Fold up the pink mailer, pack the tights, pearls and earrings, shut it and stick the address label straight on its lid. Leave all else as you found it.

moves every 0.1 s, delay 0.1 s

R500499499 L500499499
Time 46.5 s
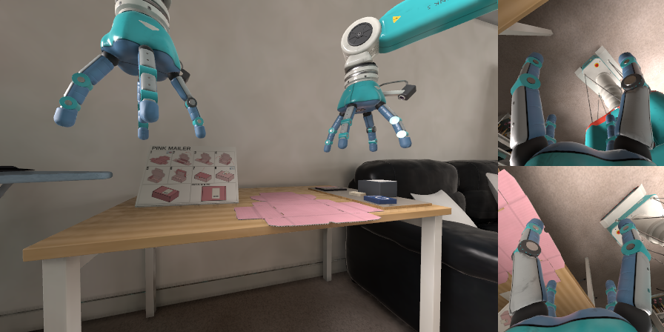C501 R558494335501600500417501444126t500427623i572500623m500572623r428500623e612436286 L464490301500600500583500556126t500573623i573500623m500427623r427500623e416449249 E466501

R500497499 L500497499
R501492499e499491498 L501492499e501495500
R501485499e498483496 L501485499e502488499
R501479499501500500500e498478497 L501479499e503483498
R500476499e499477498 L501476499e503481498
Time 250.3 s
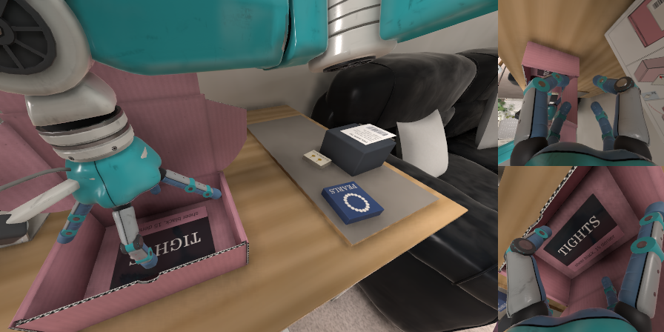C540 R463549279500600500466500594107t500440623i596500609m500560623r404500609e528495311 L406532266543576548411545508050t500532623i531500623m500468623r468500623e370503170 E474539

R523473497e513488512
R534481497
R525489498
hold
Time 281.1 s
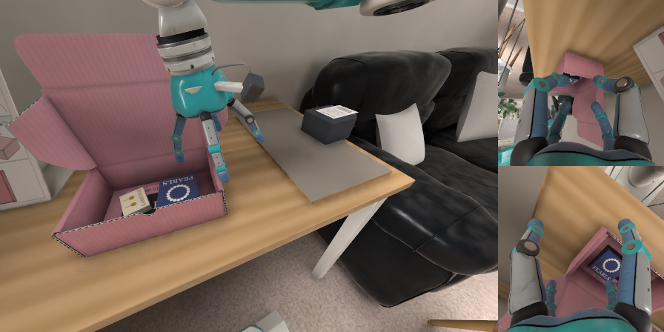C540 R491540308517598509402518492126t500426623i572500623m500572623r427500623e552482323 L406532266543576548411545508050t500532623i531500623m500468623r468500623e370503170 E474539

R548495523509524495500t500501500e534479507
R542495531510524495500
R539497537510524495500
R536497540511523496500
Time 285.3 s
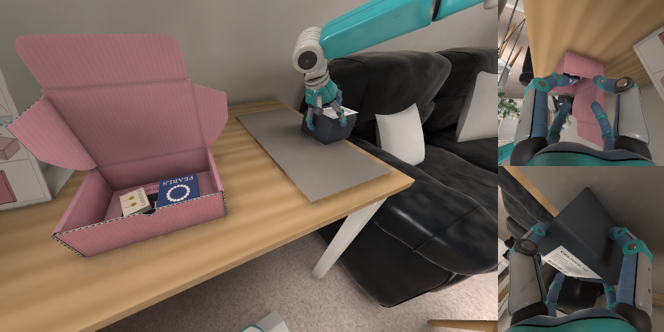C540 R560554374551582526455500589117t500433623i559500624m500564624r449500625e587479322 L406532266543576548411545508050t500532623i531500623m500468623r468500623e370503170 E474539

Rt500527502i464500497m500464500r530500496
Rt500523502i470500498m500468501r521500497
Rt500516502i481500500m500478502r501500500
Rt500511502i488500501m500485502r486500503
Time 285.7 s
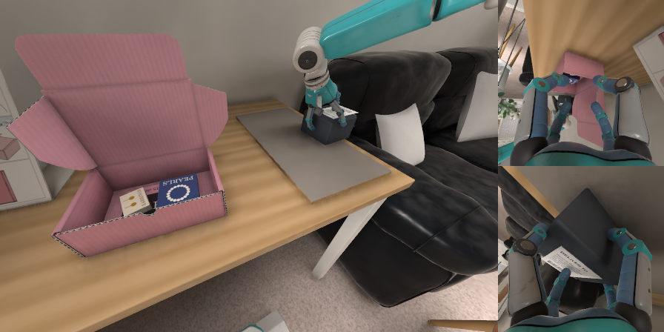C540 R560554374551582526455500589115t500435624i556500624m500563624r471500622e588479322 L406532266543576548411545508050t500532623i531500623m500468623r468500623e370503170 E474539

Rt500508502i493500501m500489502r481500503
Rt500505501i497500500m500494501r482500500
R500499499t500505501i499500500m499496501r486500499
R500499497t500504501i499500500m499498501r490500499
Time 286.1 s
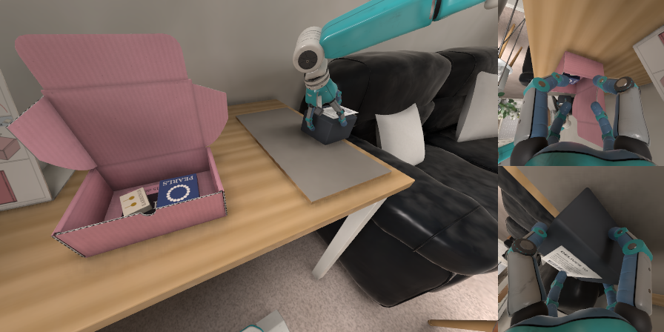C540 R560554374551582526455500589118t500433623i558500624m500564624r452500625e587479322 L406532266543576548411545508050t500532623i531500623m500468623r468500623e370503170 E474539

R498499494t500503501i500499500m499498500r493500499
R497499491t500502501i501500500m499498500r495500499
R496499488t500500501m500498500r496500499e501497500
R496499486t500503500i495500500m500491502r502500500
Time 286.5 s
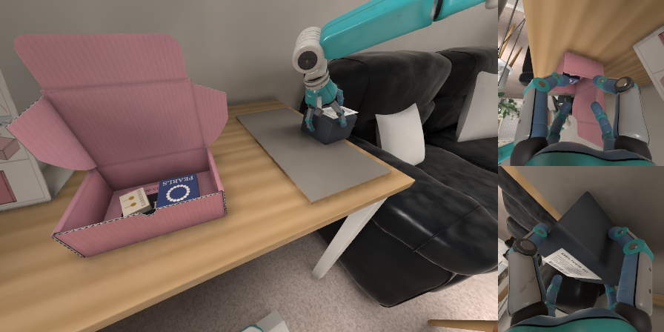C540 R559554372551582526455499589120t500436624i559500624m500569622r443500624e588479321 L406532266543576548411545508050t500532623i531500623m500468623r468500623e370503170 E474539

R495499484t500503499i502500499m500489501r496500499
R495499482t500503499m500485503
R495499481m500482503
R496499482m500479504r498500500
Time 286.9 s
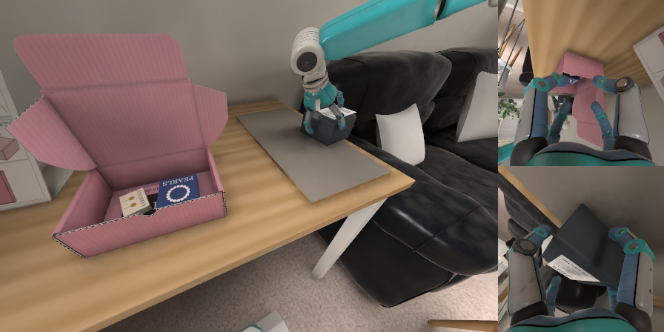C540 R557554367551582526455499589122t500439623i560500623m500574620r440500623e588479321 L406532265543576548411545508050t500532623i531500623m500468623r468500623e371503169 E474539

R497499483i501500500m500476504
R499499484m500474504
R500499486m500473504
R501499488m500472503
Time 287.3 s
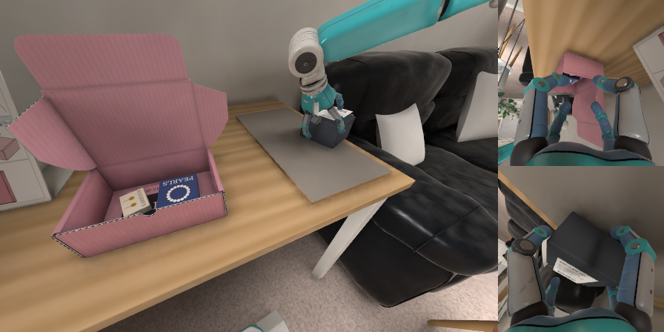C540 R554554361550582527454499589119t500439623i561500623m500571620r438500623e589479321 L406532265543576548411545508050t500532623i531500623m500468623r468500623e371503169 E474539

R502499490m500471503
Rm500470503
R505500495m500471503
Rm500471503
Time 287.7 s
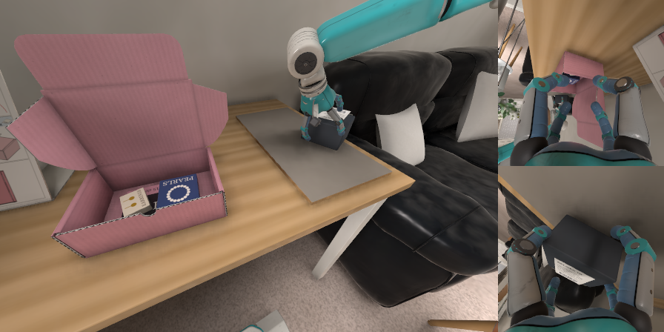C540 R553554359550582527454499589114t500439623i561500623m500566621r438500623e589479321 L406532265543576548411545508050t500532623i531500623m500468623r468500623e371503169 E474539

R506500495m500471502
Rm500470502
Rt500495500i505500500m500474504r496500500
Rt500489500i512500500m500482508r489500500
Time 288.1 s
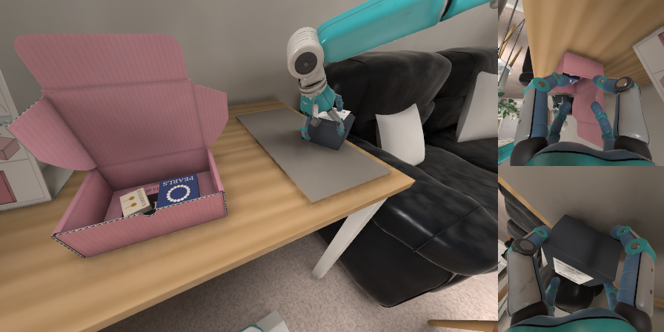C540 R553554359550582527454499589112t500439623i561500623m500564622r438500623e589479321 L406532265543576548411545508050t500532623i531500623m500468623r468500623e371503169 E474539

Rt500490500m500484508
Ri506500500m500485507
Rt500498500m500484505
Rm500485504
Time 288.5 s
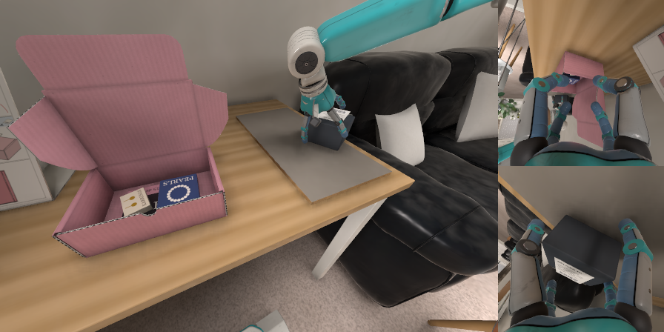C540 R553554359550582528454498589126t500428623i573500623m500567626r427500623e589479321 L406532266543576548411545508050t500532623i531500623m500468623r468500623e371503170 E474539

R505500498m500486504
R502495500m500487503
R498489503m500488503
R494480506m500490502
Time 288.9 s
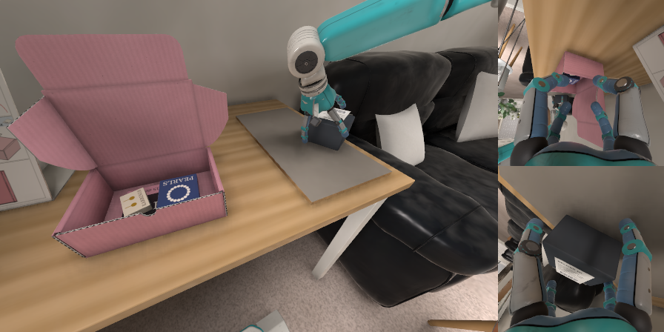C540 R552553359550582527454499589125t500427623i573500623m500566627r427500623e588478321 L406532266543576548411545508050t500532623i531500623m500468623r468500623e370503170 E474539

R490475510m500494501
R488481519m500503499
R488491527m500512496
R493497531m500513496
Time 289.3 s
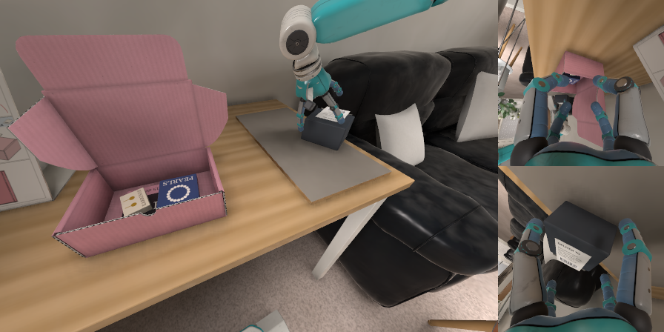C540 R548545366551582526455500589120t500427623i573500623m500561628r427500623e582476323 L406532266543576548411545508050t500532623i531500623m500468623r468500623e370503170 E474539

R500498532m500510496e484499503
R509498530
R517499527
R521499526
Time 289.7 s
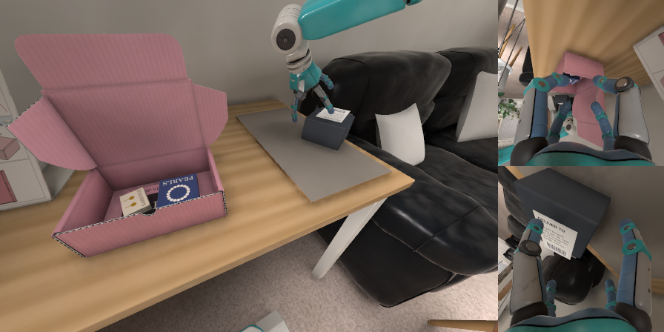C540 R550545379551582525455500590126t500427623i573500623m500572623r427500623e577476324 L406532266543576548411545508050t500532623i531500623m500468623r468500623e370503170 E474539

R523499525
R523499523
R524499522
R525499522
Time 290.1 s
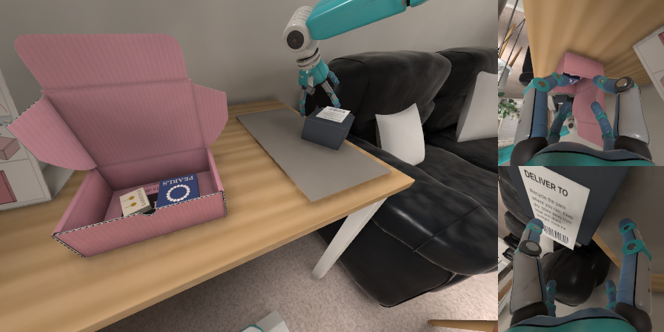C540 R560546390551582525455500589126t500427623i573500623m500573623r427500623e577477324 L406532266543576548411545508050t500532623i531500623m500468623r468500623e370503170 E474539

R525499519
R520499508
R513499497
R511499491
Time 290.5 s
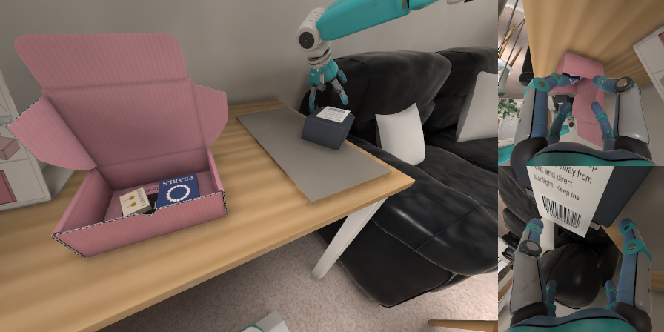C540 R569546396552582525455501589126t500427623i573500623m500573623r427500623e579478324 L406532266543576548411545508050t500532623i531500623m500468623r468500623e370503170 E474539

R511499490
R512499489500500500500
R515500486e518493496
R516500485i497500501
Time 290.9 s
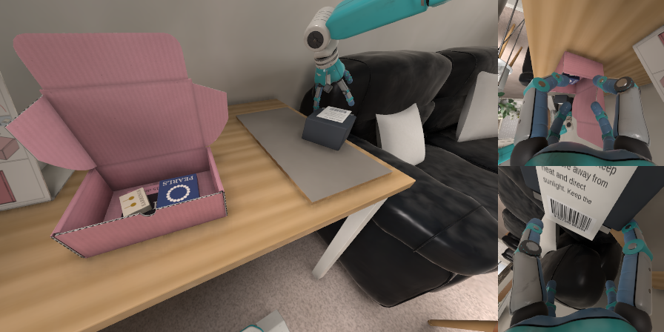C540 R572546393550582527456497590126t500427623i574500622m500573623r427500623e586476322 L406532265543576548411545508050t500532623i531500623m500468623r468500623e371503169 E474539

R515500485i498500501
R513500486
R513500486
R512500487
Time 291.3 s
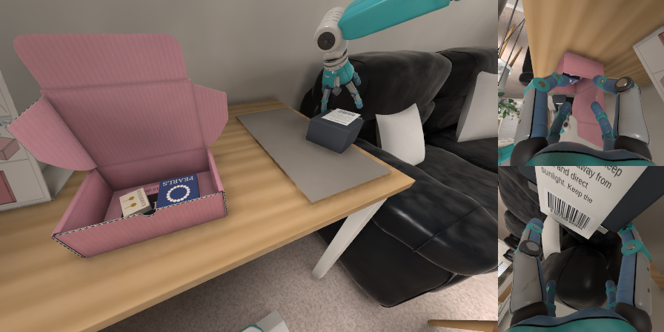C540 R577546389551582527456497590126t500427623i571500624m500573623r427500623e592474320 L406532265543576548411545508050t500532623i531500623m500468623r468500623e371503169 E474539

R511500488
R507500491i503500499
hold
Ri504500498
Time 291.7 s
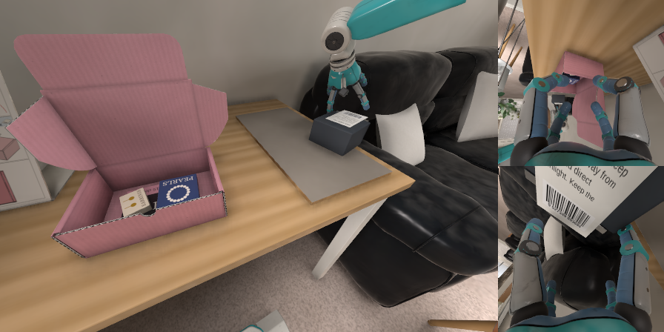C540 R580546387551582527457497590126t500427623i570500624m500573623r427500623e595474319 L406532265543576548411545508050t500532623i531500623m500468623r468500623e371503169 E474539

Ri505500498
R502499495 L503500500500501502500t500498500i498500500m500502500r502500500
R499494498i506500498 L513506509499505511500t500499500i499500500m500501500r501500500
R496486502 L524513518498509521500
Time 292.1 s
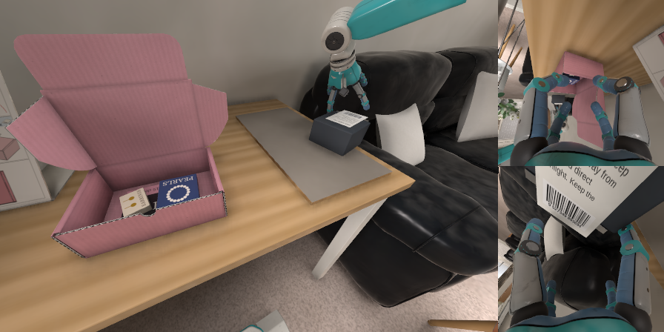C540 R580546388551582527457497590126t500427623i571500624m500573623r427500623e594474320 L407533266541578547410542509049t500531623i531500623m500469623r469500623e370504173 E474539

R495472503i504500498 L528516524497511525500
R494463499497497502500t500504500i496500500m500495500r504500500 L529517525496512526500
R486468481493491513500t500512500i486500501m500488500r512500500 L529517525495513526500
R478480462489485524500m500488500r512500500 L528518524494513525500
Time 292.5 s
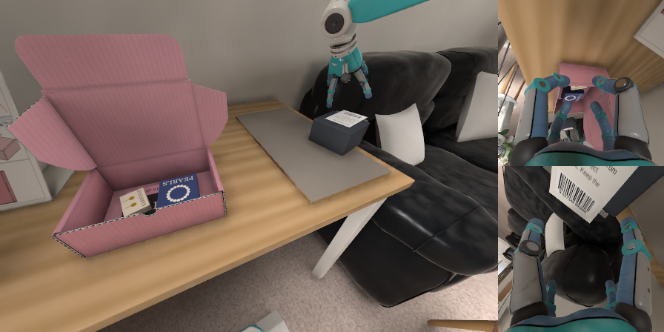C540 R577534388548584526453500588126t500430624i572500623m500569623r430500624e598467318 L418541276518591538403509524048t500531623i531500623m500469623r469500623e373507199 E474539

R475485452489481530500t500509500i488500500m500489500r511500500 L524522522493512522500
R473486451490480532500t500506500i489500500m500489500r511500500 L518528519493510518500
R471486452491479532500t500505500i489500500m500489500r511500500 L509534515496506510500e519513523
R470487452493479533500t500505500i489500500m500489500r511500500e531483470 L502534511t500495500i496500500m500504500r504500500e513515506
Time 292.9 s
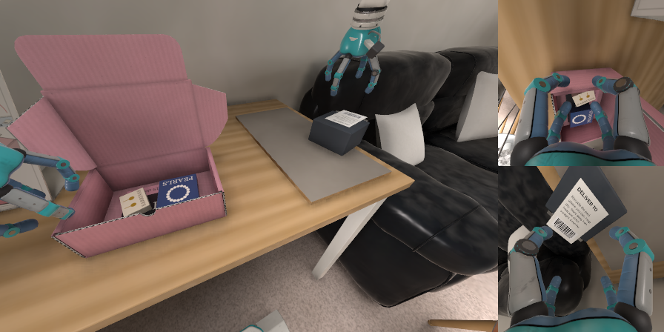C540 R564528368501598519433487573099t500442624i556500624m500554623r445500624e616460306 L427553286495596528410484540048t500531623i531500623m500469623r469500623e382510218 E474539

R466487455495480533500t500506500i489500500m500489500r511500500 L499522505500500501500i495500500m500505500r505500500e506510499
R462488460497480534500t500507500i489500500m500490500r510500500 Lt500495500i495500500m500505500r505500500e502503499
R458491465498480534500t500508500i495500500m500495500r504500500 Lt500495500i495500500m500505500r505500500
R455492468500481535500t500509500i495500500m500496500r504500500 L500498500t500495500i495500500m500505500r505500500
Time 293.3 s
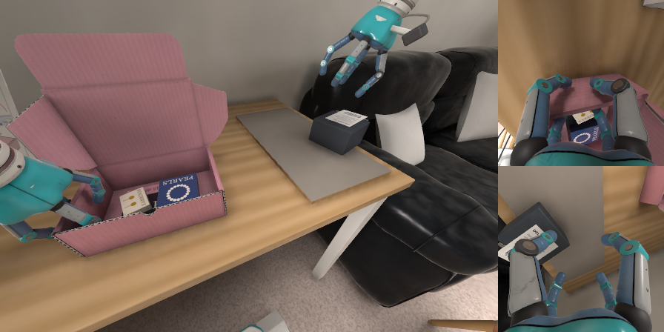C540 R548522350452587506427456552079t500450624i543500624m500542623r458500624e624456297 L426560288493596527410482541038t500525623i526500623m500474623r474500623e383512218 E474539

R453492469502483535500t500509500 Lt500495500i495500500m500505500r505500500
R454492470503485535500t500501499i492500499m500492499r508500499 Lt500495500i495500500m500505500r505500500
R453493469504485536500t500511498i479500495m500480495r521500495e500550503 Lt500495500i495500500m500505500r505500500e500500499
R452494468505487536500t500502500i501500500m500501500r499500500e498572499 Lt500495500i495500500m500505500r505500500
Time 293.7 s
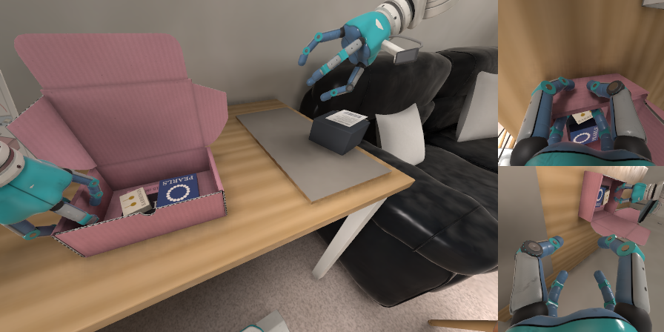C540 R527518336415553491448422534066t500458623i537500623m500537623r463500623e625469297 L426560288493596527410482541026t500519623i520500623m500479623r479500623e383512218 E474539

R453493469505490532500i506500501r494500501e491584494 Lt500495500i495500500m500505500r506500500
R453490471505492527500e480582493 Lt500495500i495500500m500505500r506500500
R452484484503496516500e470558503 Lt500495500i494500500m500506500r506500500
R451480499e464530517 Lt500500499i494500499m500501499r501500499
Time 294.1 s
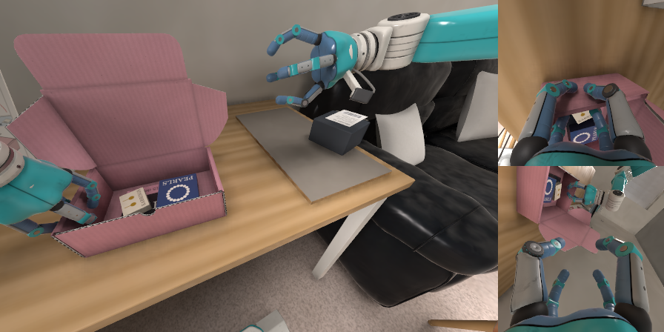C540 R507514324403513481483404523065t500460624i538500623m500538623r462500623e617500297 L426560288493596527410482541017t500514624i515500624m500484624r484500624e383513218 E474539

R450479511 Lt500498499i498500499m500503498r504500498
R450485515 Lt500487493i484500491m500518490r519500490
R449497507 Lt500477486i472500479m500531479r532500478
R452509497 Lt500473480i464500469m500537469r538500468
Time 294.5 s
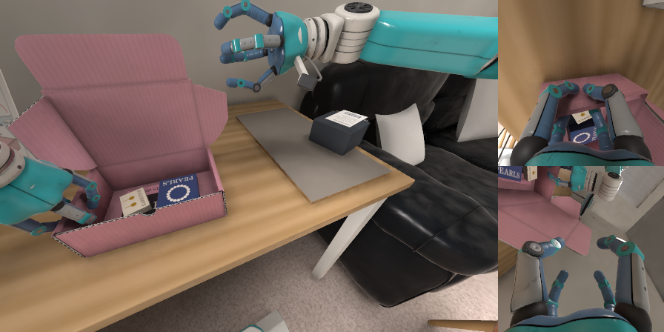C540 R485507329402511481485404523066t500460624i539500623m500539623r461500623e599504308 L426561288493596527410482541012t500512623i512500623m500486623r486500623e383513218 E474539

R470509495 Li466500470m500536470
hold
hold
hold
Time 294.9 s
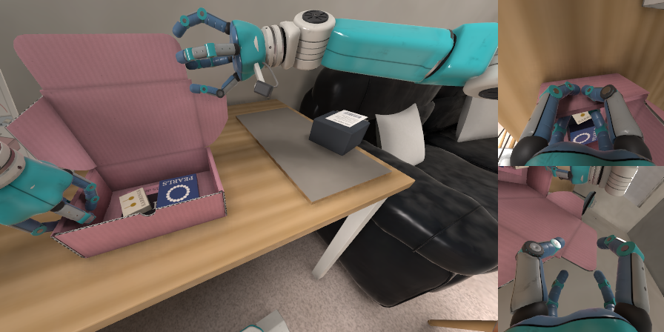C540 R474510327402511481485404524066t500460624i539500623m500539623r461500623e593506310 L426561288493596527410482541010t500510622i511500622m500487622r487500623e383513218 E474539

hold
hold
R500498499501500500500
L501497500
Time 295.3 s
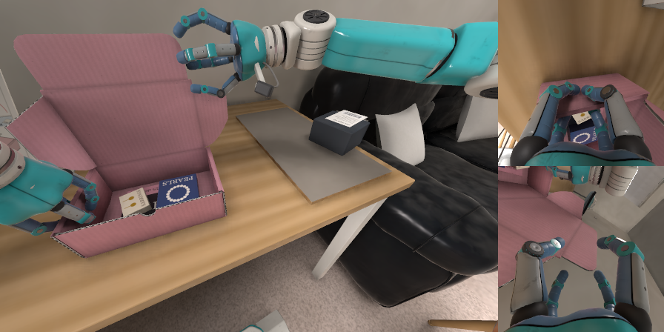C540 R474510327402511481484404524066t500460624i539500623m500539623r461500623e593506310 L426561288494596527410482541010t500510622i511500622m500487622r487500623e383513218 E474539

hold
R501499499
hold
hold
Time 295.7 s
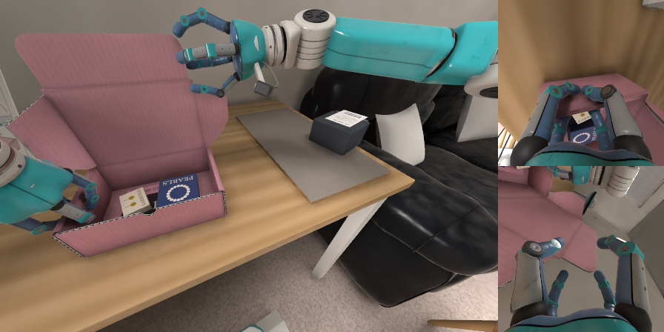C540 R474510327402511481484404523066t500460624i539500623m500539623r461500623e593506310 L426560288493596527410482541010t500510622i511500622m500487622r487500623e383512218 E474539

R500498506487500495500t500499500i502500500m500501500r498500500e497489507
R497499511476500491500e493483512
R486503505483500494500i501500500e485492510
R477508496496500498500t500505500i495500500m500496500r505500500
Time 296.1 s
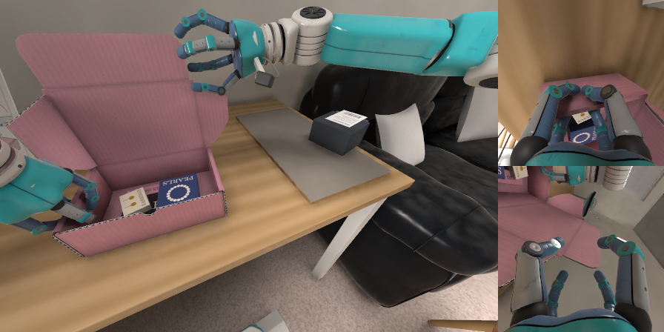C540 R473511330404514478477412542067t500460624i540500623m500540623r460500623e590502314 L426560288493596527410482541010t500510622i511500622m500487622r487500623e383513218 E474539

R484506491512500504500t500512500i488500500m500488500r512500500
R496502490524500508500t500508498i489500498m500488498r512500498
R503500491527503506500t500503500i498500500m500498500r502500500
R504500492525506500500t500503499i497500499m500497499r503500499
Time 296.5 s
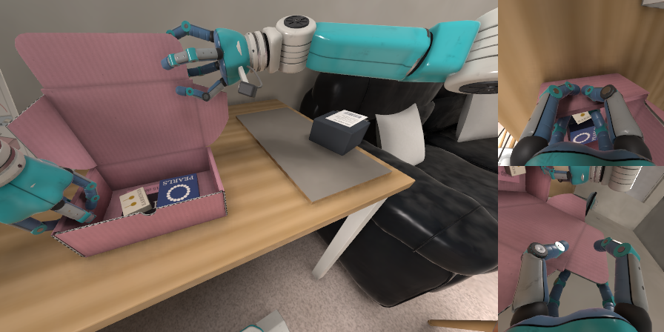C540 R468513327403513481483404523048t500469623i531500622m500530623r470500623e588506312 L426560288493596527410482541010t500510622i511500622m500487622r487500623e383512218 E474539

R503501493523507497500t500514496i482500494m500482494r518500494
R502500495522506497500t500524489i467500484m500467484r533500484e508454517
R502500496519505497500t500527486i465500479m500463478r535500479
R502500498515504498500t500517492i482500491m500475487r518500491
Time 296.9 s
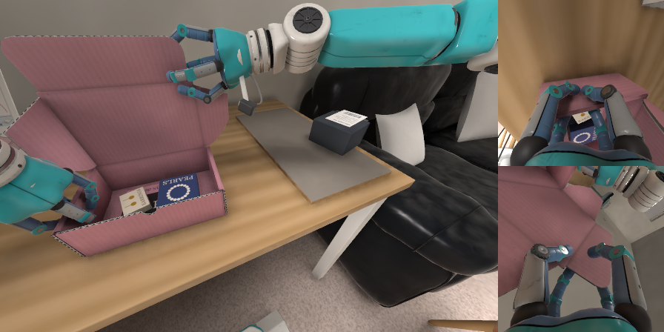C540 R468514324402520495481402492022t500482618i509500614m500517618r491500614e591487319 L426560288493596527410482541010t500510622i511500622m500487622r487500623e383512219 E474539

R503500500513504499500t500505500i498500503m500488496r503500501
R504500500514505499500t500500502i505500506m500496500r496500504
R503502499519506497500t500497503i509500507m500500501r492500505
R502504497524507495500t500496502i510500505m500501501r492500504
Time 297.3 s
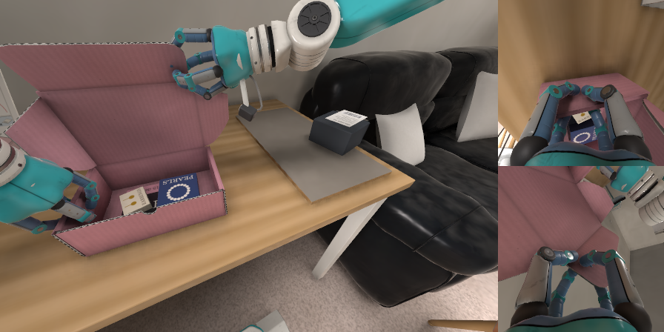C540 R468514323402521505478406473017t500485619i509500617m500516620r490500617e584465324 L427560288494596527410482541010t500510622i511500622m500487622r487500623e384512219 E474539

R502506496526507495500t500495502i509500503m500503501r492500503e476477504
R501507496526506496500t500491503i510500503m500506502r490500503
R500508496526506496500t500488504i511500503m500508502r489500503
R499509495526506495500i508500502m500506502
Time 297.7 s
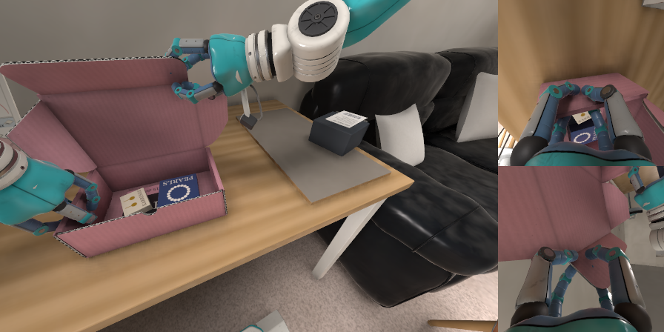C540 R469516322405521523470423444023t500485619i520500622m500521621r480500621e574459325 L426561288493596527410482540010t500510622i511500622m500487622r487500623e384513218 E474539

R499510495525505495500t500486504m500506502
R499510496524503495500t500486504
R499511496523503495500t500485504m500504501
R498511496523503495500t500491504i499500501m500501501r501500501
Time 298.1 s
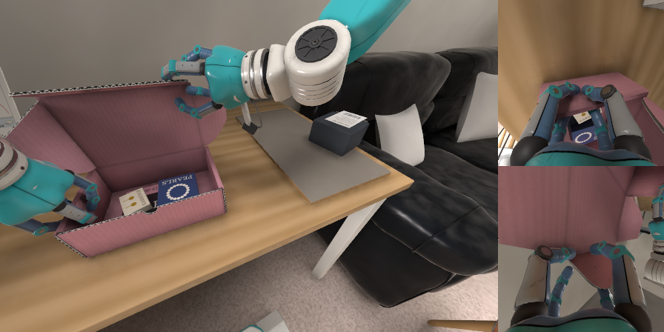C540 R469519321408515536462449423035t500479621i526500623m500527623r474500623e565461326 L426561288493596527410483540010t500510622i511500622m500487622r488500623e384513218 E474539

R498514497529504494500t500500501i494500498m500493498r506500498
R499515499535504492500t500510497i484500494m500482493r516500494
R500515500535503492500t500519491i473500485m500469484r527500486e479524498
R502512501530502494500t500520489i473500484m500467481r526500484
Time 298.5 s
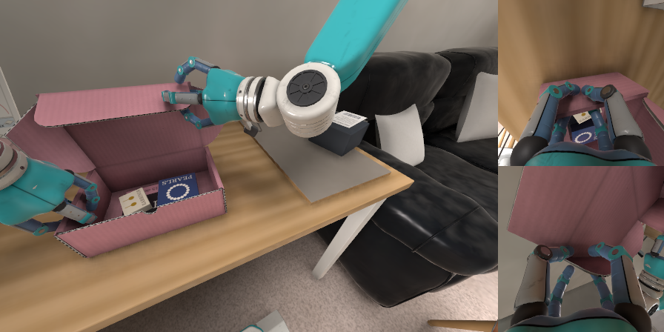C540 R469523320411503546454490412027t500481621i517500620m500522622r483500620e556468326 L426561288494596527410483540010t500510622i511500622m500487622r488500623e384513219 E474539

R502508501519501496500t500513494i487500494m500479489r512500494 L501499499500501500500
R501503500t500508497i493500497m500487495r502500501
R500498498491500500500t500503499i497500498m500496499r500500501
R499494497477499503500t500501499i499500498m500502501 L499498499
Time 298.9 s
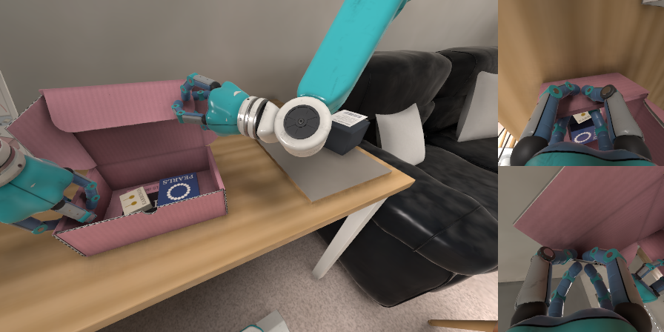C540 R469525321412497547453510412020t500483621i512500619m500516620r493500615e555469325 L427560288494596527411483541010t500510622i511500622m500487622r487500623e384513218 E474539

R498490497468498505500t500499499i500500499m500504501r498500500 Lt500475482i466500469m500535471
R498487497463497506500t500501499i499500499m500502501r501500499
R499488498467497506500t500500499i500500499m500502500r500500499
R500491500475497504500t500496500i505500500m500505500r497500499
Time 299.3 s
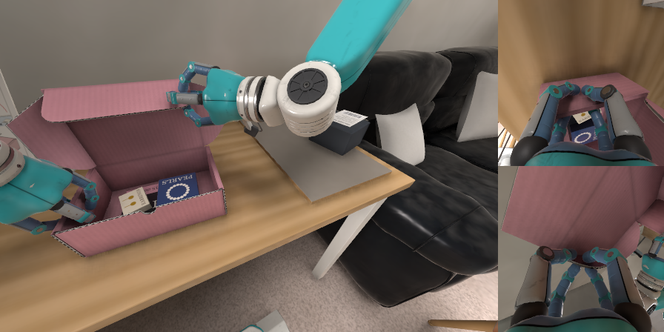C540 R469521320410511541458465416022t500483620i512500618m500518620r491500616e564464326 L426560288494596527410483541010t500510622i511500622m500487622r488500623e383512218 E474539

R500494501485497502500t500489502i513500503m500510502r484500504
Rt500489502i515500504m500510502r478500506e501494500
Rt500491502i513500504m500509502r478500506
Ri509500503m500507502r489500504
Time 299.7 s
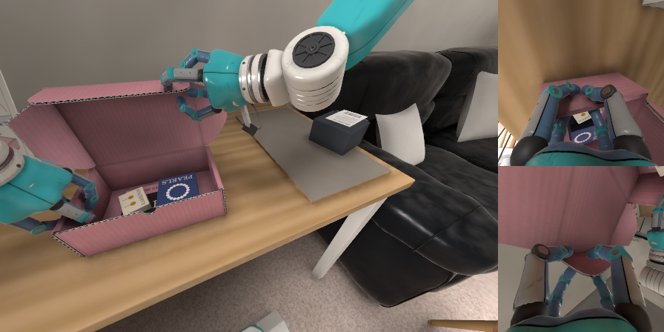C540 R469519320408516536461449423041t500473622i524500621m500527622r475500620e567461326 L426560288494596527411483541010t500510622i511500622m500487622r487500623e383512218 E474539

Rt500497501m500506502r497500502
R500498499499500500500i503500501
R500496500491499502500
R503493500483498503500
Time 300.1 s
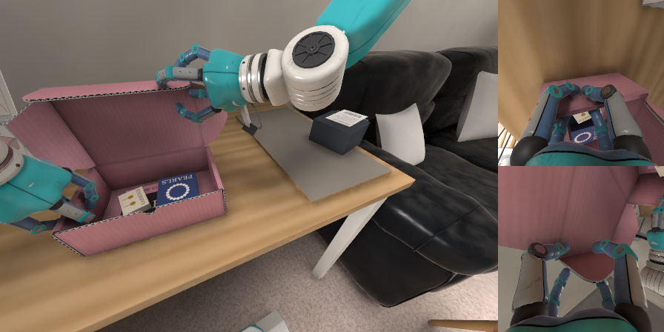C540 R469519320408517535462447424051t500469623i531500623m500534624r468500623e568460326 L426560288494596527411483541010t500510622i511500622m500487622r487500623e383512218 E474539

R520492498487499502500
R537492496m500498499
R546492494
R546494496500499500500
